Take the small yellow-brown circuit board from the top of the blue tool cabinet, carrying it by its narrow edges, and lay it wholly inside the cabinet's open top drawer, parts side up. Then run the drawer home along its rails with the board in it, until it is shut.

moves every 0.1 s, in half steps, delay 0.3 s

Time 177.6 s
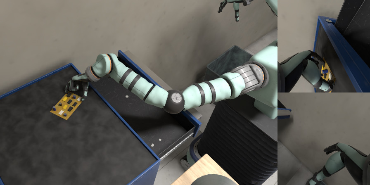C551 R614672517505600495435507576081t513490603i518589604m503590605e683624552 L447711417477578442593500463042t511496601i513420601m505462553e542690402

L511496505500468500500
L511496505500472500500
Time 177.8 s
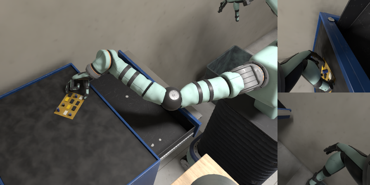C551 R614672517505600495435507576081t513490603i518589604m503590605e683624552 L448711418485578439597500476042t511496601i513420601m505462553e540691407

L509496505500474502500
L510498503500476502500
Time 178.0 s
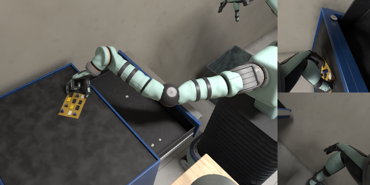C551 R614672517505600495435507576081t513490603i518589604m503590605e683624552 L449711419493578438599500489042t511496601i513420601m505462553e539692411

L510498501500482500500
L508498501500490500500
